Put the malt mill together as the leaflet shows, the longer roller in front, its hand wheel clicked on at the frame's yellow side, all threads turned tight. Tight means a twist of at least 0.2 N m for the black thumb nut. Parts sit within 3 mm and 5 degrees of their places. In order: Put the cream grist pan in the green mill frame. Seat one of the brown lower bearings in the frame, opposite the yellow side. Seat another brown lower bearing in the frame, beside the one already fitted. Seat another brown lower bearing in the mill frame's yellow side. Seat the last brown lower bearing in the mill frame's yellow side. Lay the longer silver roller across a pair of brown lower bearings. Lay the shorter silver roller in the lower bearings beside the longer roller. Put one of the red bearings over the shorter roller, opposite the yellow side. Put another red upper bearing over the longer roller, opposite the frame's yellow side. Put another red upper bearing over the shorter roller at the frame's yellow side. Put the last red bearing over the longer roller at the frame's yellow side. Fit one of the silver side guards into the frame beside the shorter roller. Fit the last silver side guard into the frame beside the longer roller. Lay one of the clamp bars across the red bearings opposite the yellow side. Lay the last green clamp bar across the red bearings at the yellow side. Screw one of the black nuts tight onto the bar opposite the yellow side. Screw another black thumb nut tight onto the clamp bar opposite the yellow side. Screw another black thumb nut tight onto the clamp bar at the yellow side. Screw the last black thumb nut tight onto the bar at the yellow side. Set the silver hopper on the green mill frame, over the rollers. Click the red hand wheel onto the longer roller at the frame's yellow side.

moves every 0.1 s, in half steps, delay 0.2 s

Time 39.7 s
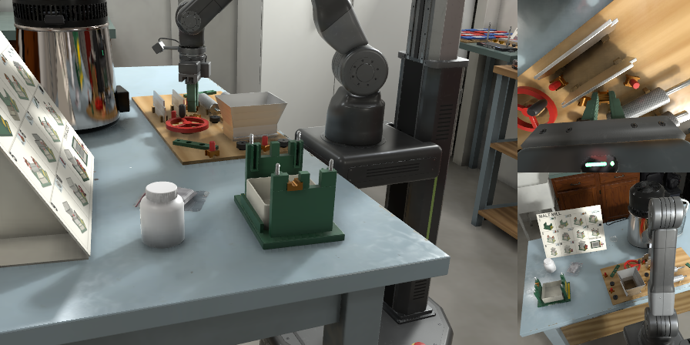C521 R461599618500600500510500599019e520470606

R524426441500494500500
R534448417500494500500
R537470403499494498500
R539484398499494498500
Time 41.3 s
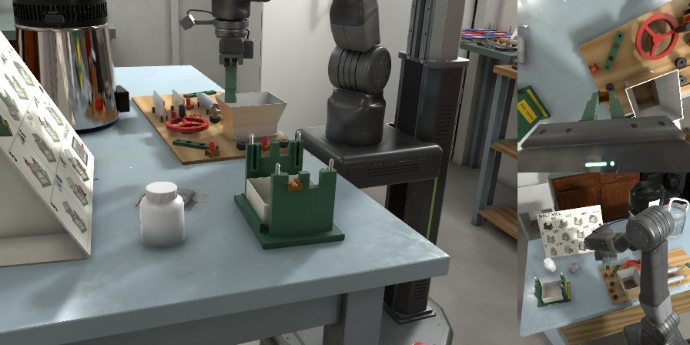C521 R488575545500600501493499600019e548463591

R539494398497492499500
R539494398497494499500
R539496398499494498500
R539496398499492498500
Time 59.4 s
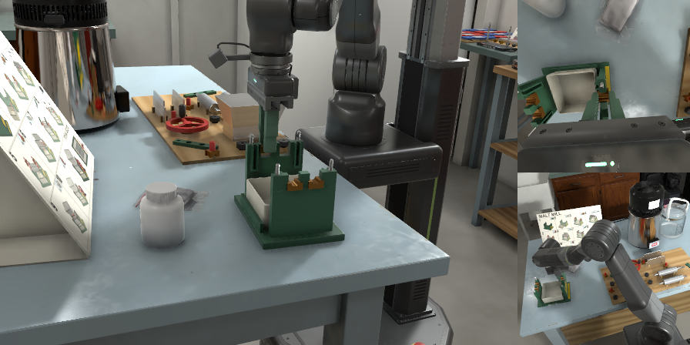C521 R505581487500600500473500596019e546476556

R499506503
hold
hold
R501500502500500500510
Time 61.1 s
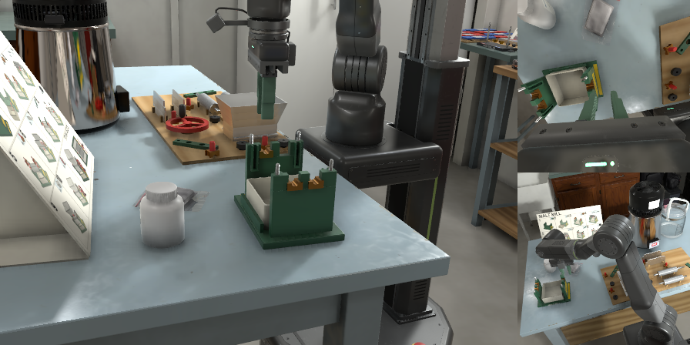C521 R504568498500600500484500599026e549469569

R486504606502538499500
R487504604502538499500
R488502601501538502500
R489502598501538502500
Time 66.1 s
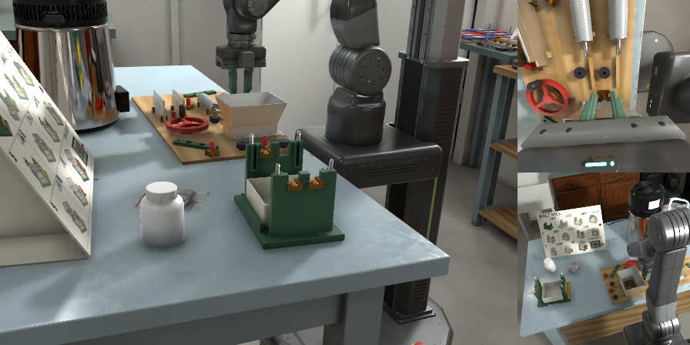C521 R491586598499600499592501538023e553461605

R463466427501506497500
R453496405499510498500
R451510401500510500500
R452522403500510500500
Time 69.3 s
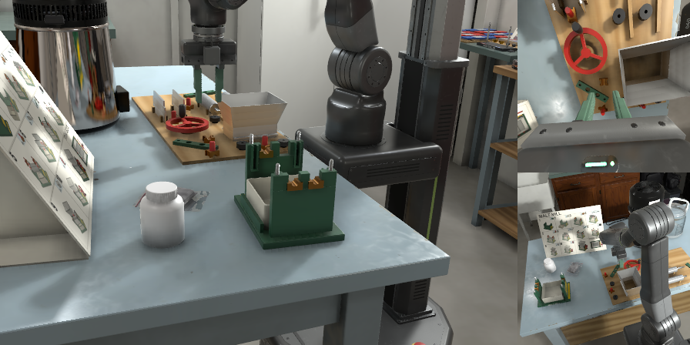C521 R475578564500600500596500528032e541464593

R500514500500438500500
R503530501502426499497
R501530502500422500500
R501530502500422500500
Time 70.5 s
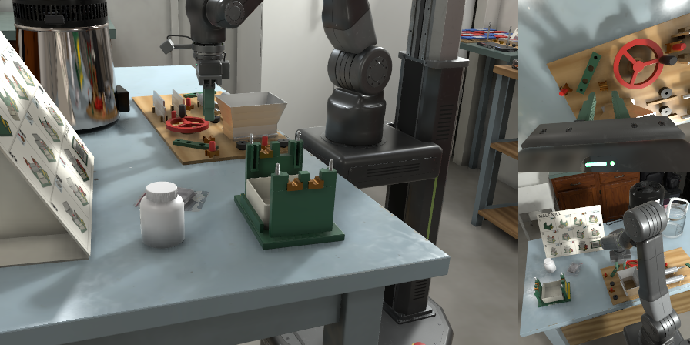C521 R475591564500600500479500598029e536466589

hold
hold
hold
hold
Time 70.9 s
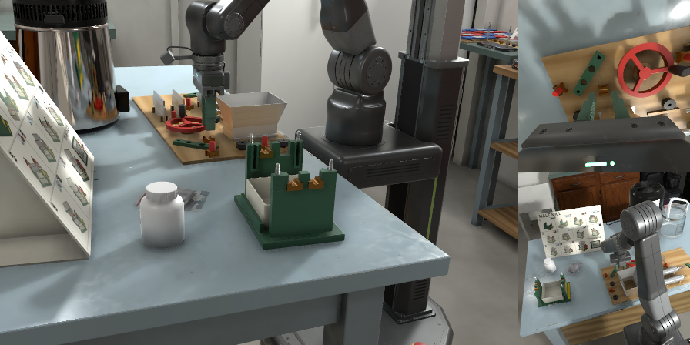C521 R475596564500600500473500596029e532468586

R502516499
R502530499500502500500
R500534500
R500528500
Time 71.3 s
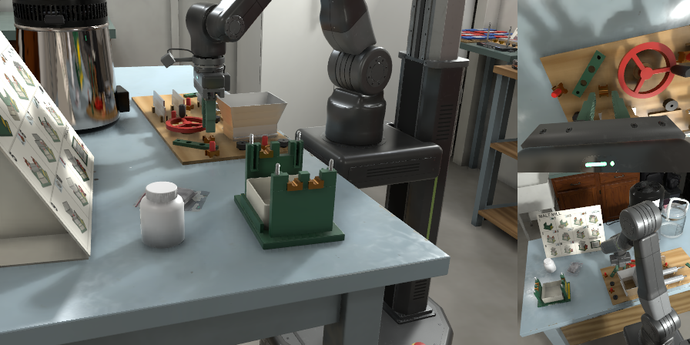C521 R475598564500600500473500596029e532468586

R501518502
hold
hold
R500498500500500500471
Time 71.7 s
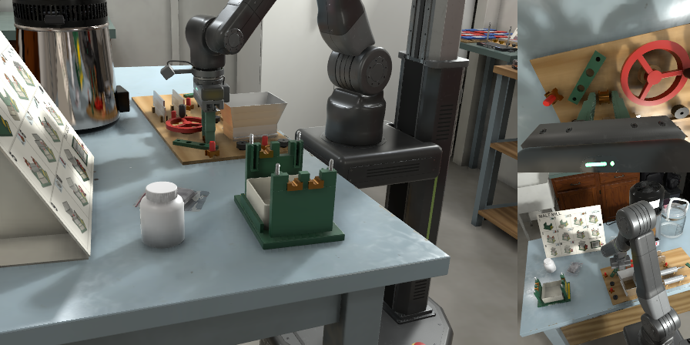C521 R475603564500600500474500597029e527471582

hold
hold
hold
hold
hold
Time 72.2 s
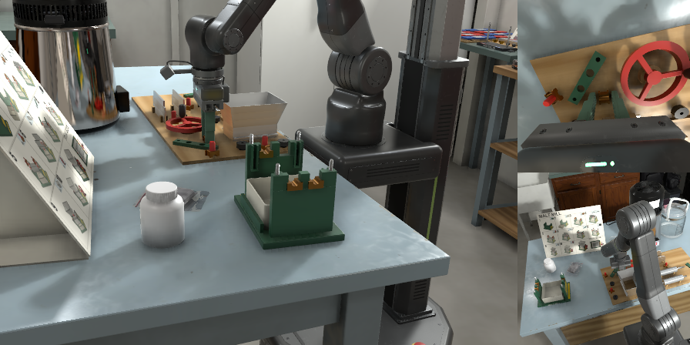C521 R474603564500600500474500597019e527471582

R503496501
R503484501
R503466498
R511446482
R520434461
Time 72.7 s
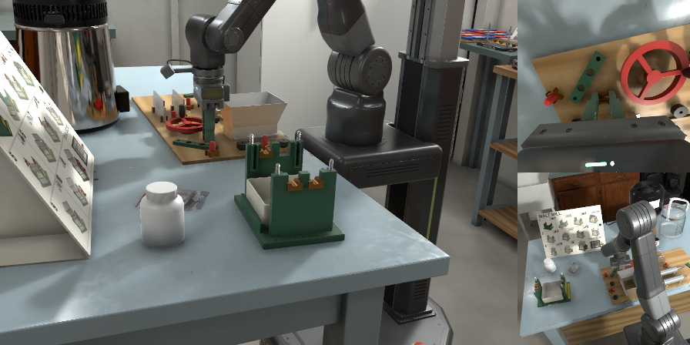C521 R475602564500600500474500597019e528470583

R532438438
R543450421
R547462412
R548472409
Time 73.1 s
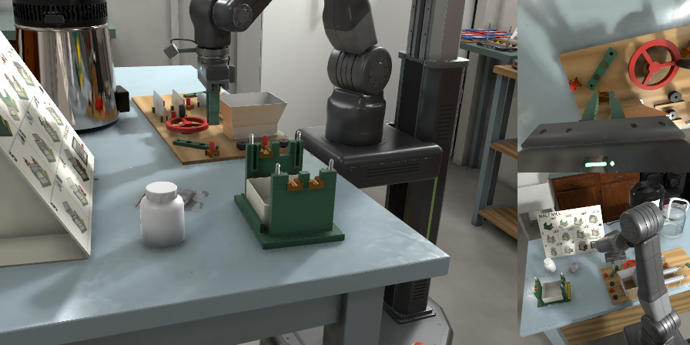C521 R479589556500600501474500597019e538466586

R548476406
R548476406497498499500
R548476406
R548478406
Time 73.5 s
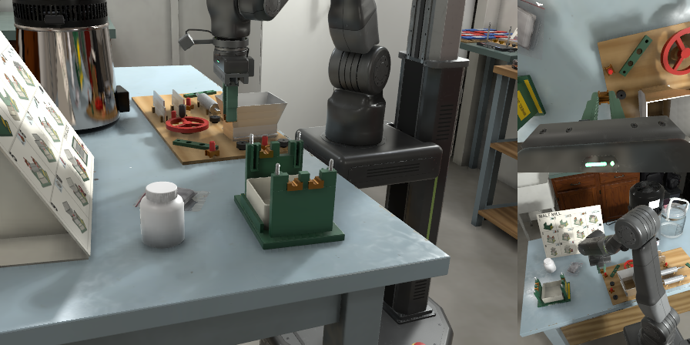C521 R489582536500600501474499597019e544466582

R548478406
R548478406
R547478407
R546480410
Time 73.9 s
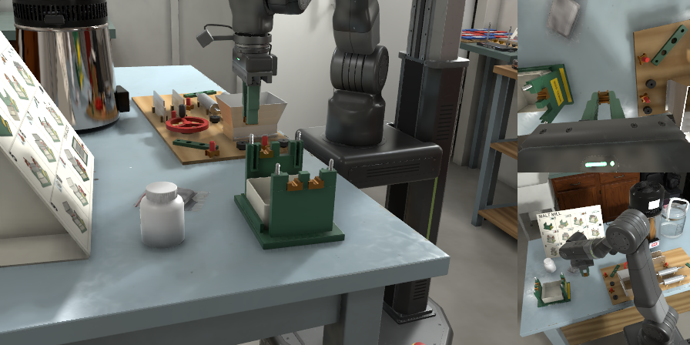C521 R499577516500600500473500596019e547467576

R543484418
R538492428
R526504453
R512514477
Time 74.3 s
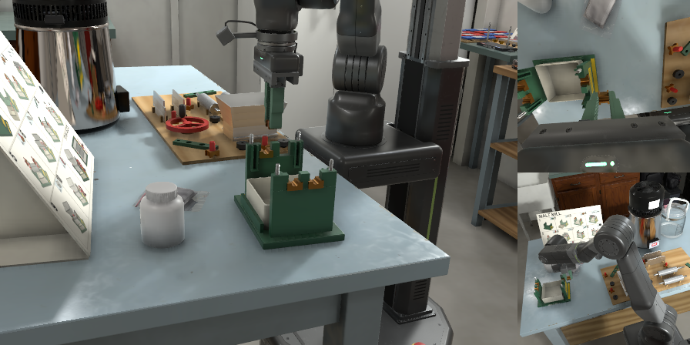C521 R509573496500600500473500596019e550471566

R503510494
hold
R501498502
hold
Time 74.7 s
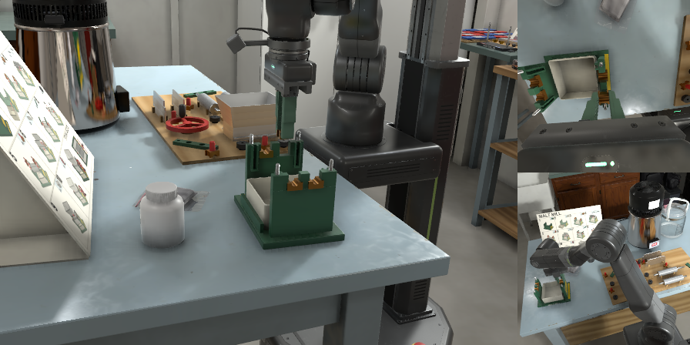C521 R513575489500600500473500596019e550473561

hold
hold
R500498504
hold
R500498504
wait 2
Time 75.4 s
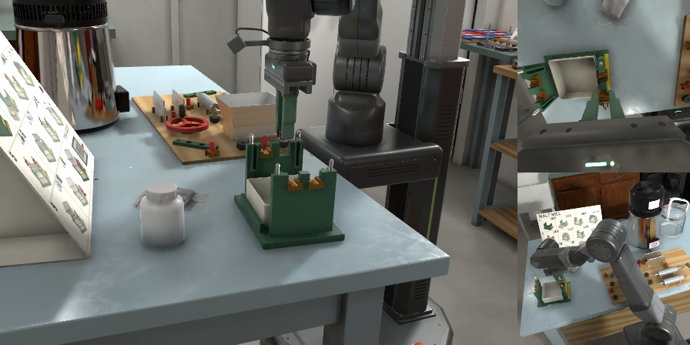C521 R513575489500600500473500596019e550473561

hold
R501500502
R501504502501498502500
R499508503
R498506501500500500500
R498504501
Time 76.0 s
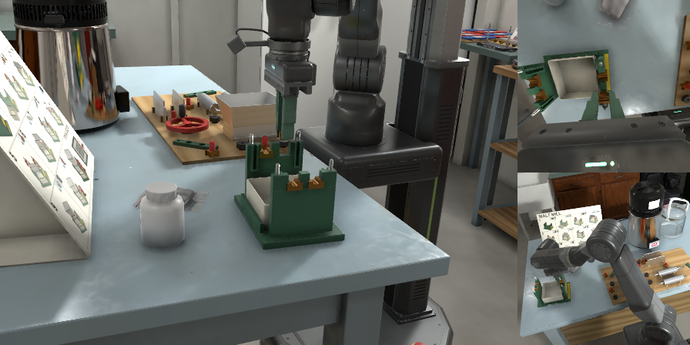C521 R513576489500600500473500596019e550473561

R498502501
hold
R502500503
R503500505
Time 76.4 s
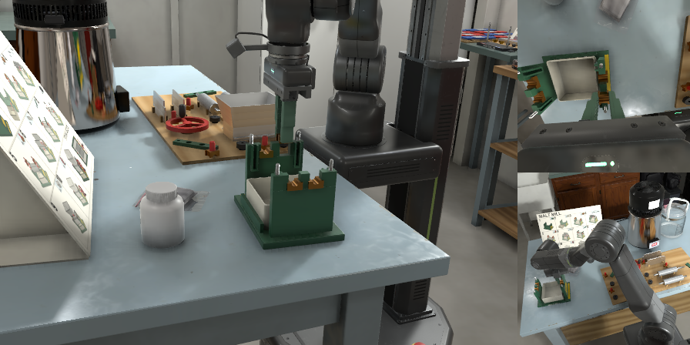C521 R512577489500600500473500596019e550473560

R500500504
R498500501
R500500500
hold
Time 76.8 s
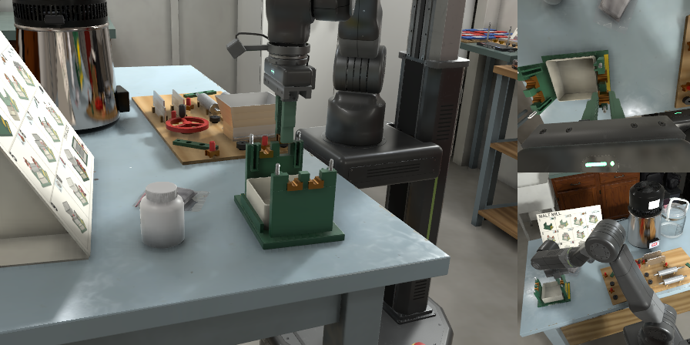C521 R512577489500600500473500596019e550473561

R500498504
R500500504
R499504503
R501508502
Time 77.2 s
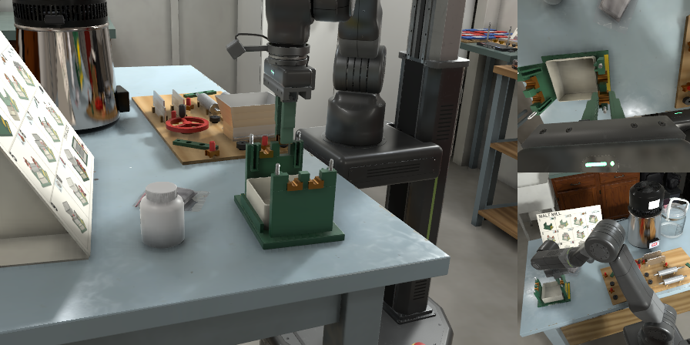C521 R512577489500600500473500596019e550473560

R501510502
R501510502
R501510502
R501510502
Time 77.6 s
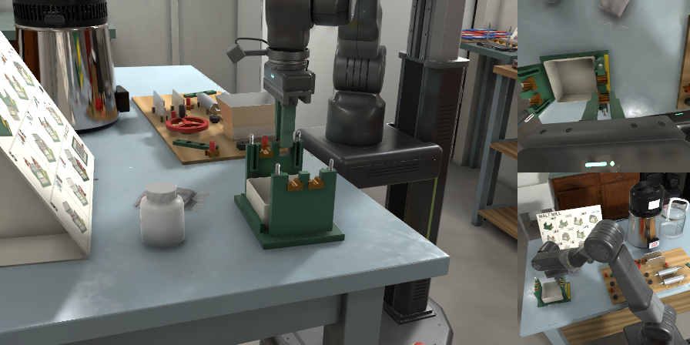C521 R512580489500600500473500596019e550474560

R501508502
R499508503
R499508503
R501506502
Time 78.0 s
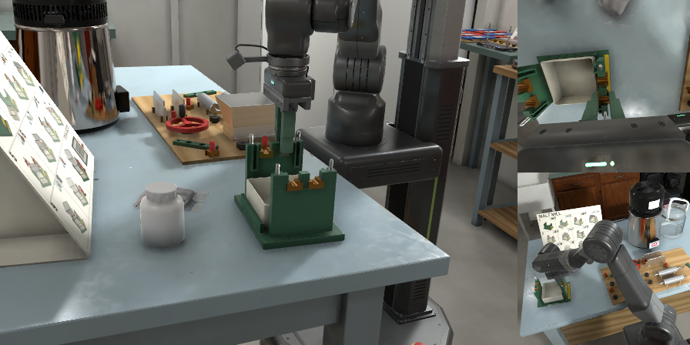C521 R512582489500600500473500596019e550474559

R501502502
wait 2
R501500502500500500510
R501500502500500500507
hold
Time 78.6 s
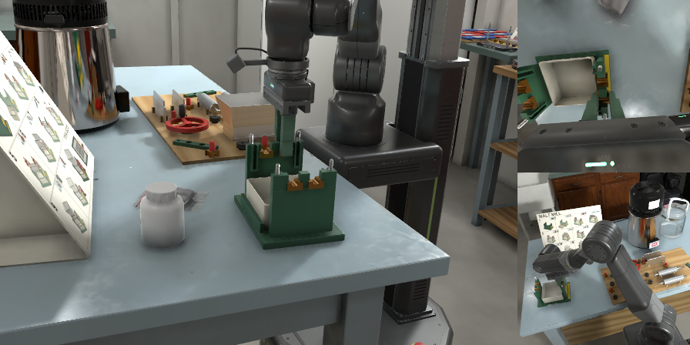C521 R512583489500600500473500596019e549475558

hold
R499490503
R499474503
R500450504
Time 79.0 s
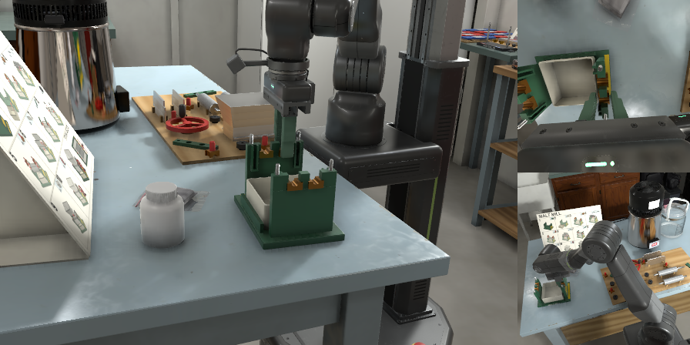C521 R512583489500600500473500596026e549475558

R499428510500502500500
R492434534500508500520
R478462572500516500500
R471488599500522500500
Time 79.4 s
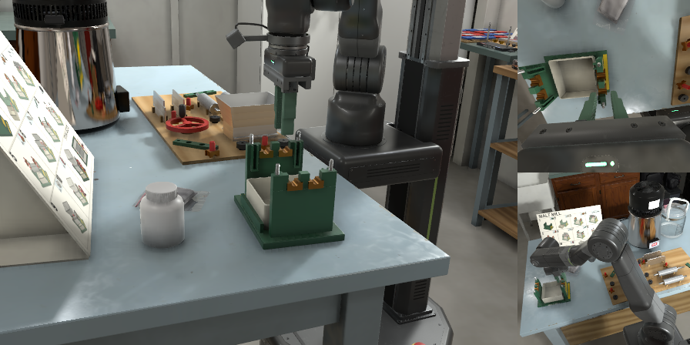C521 R512571490500600500474500597026e550472563

R468500607500526500500
R470504606500528500500
R469506604500528500500
R468506607500528500500
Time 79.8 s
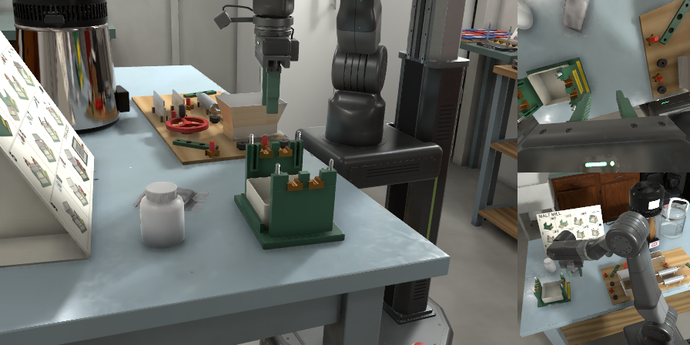C521 R506569511500600500491500600046e551466577

R468506607501530502500
R470506606503532501500
R469508604502532499500
R468508607500532500500
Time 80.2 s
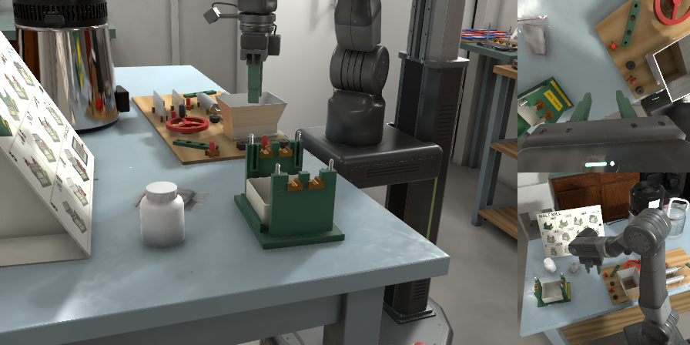C521 R499571534500600499513501599046e553463590

R468506607501532502500
R468506605503534501500
R469508604503534501500
R469508604501534502500
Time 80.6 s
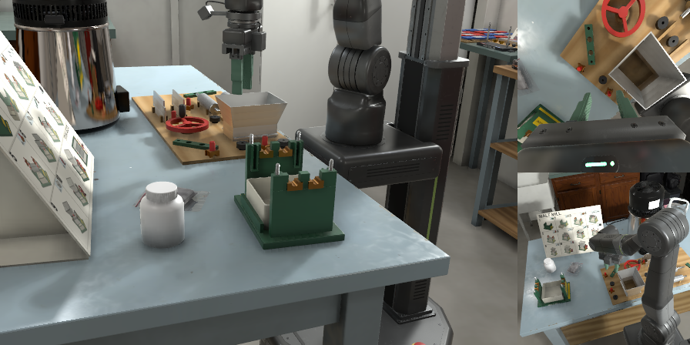C521 R492572557500600499537501593046e555461599

R468506605500534500500
R468506605502532499500
R468508605503532501500
R468508605503532501500
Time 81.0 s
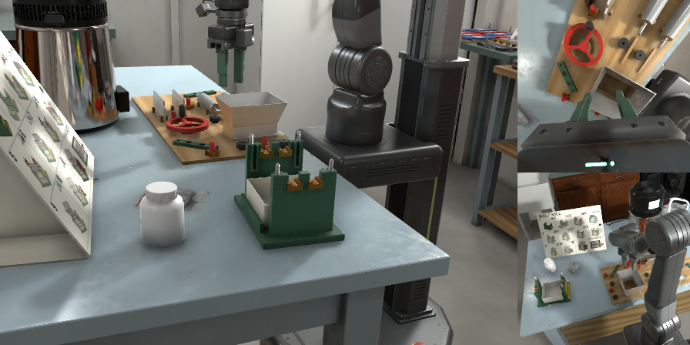C521 R486574579500600499560501580046e556461604

R468508605503532501500
R468508605503530501500
R468508605501528502500
R467514604501528502500
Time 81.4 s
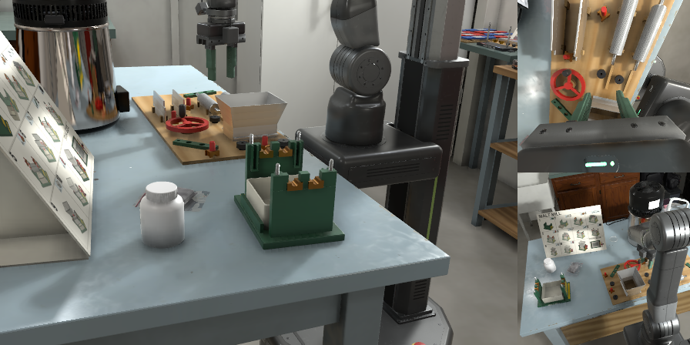C521 R479576602500600499577500564046e553461606

R466524602503528501500
R470538590502524499500
R479552569502520499500
R485554543503516501500
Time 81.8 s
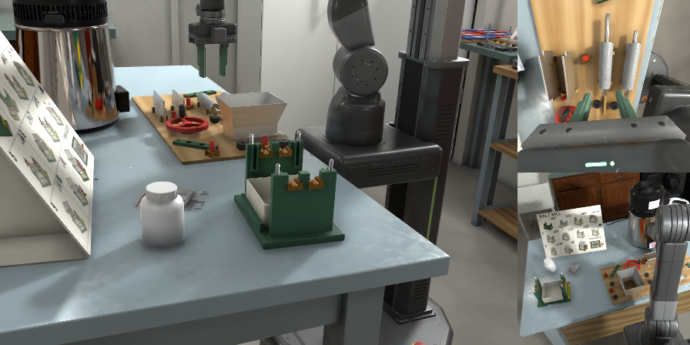C521 R472580624500600499589500546046e544463609

R492544518503510501500
R498528505
hold
hold
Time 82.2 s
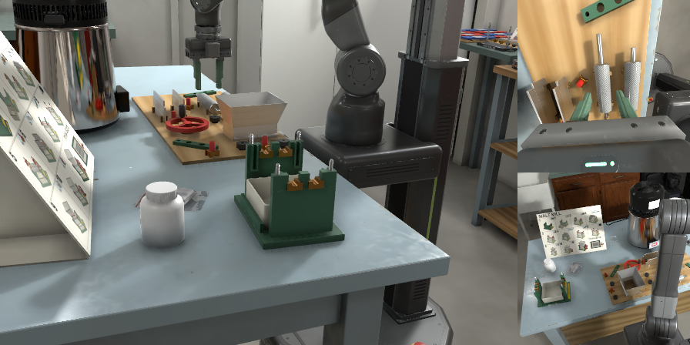C521 R470591632500600500593500537046e532466612

hold
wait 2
R501500497
hold
R501500497
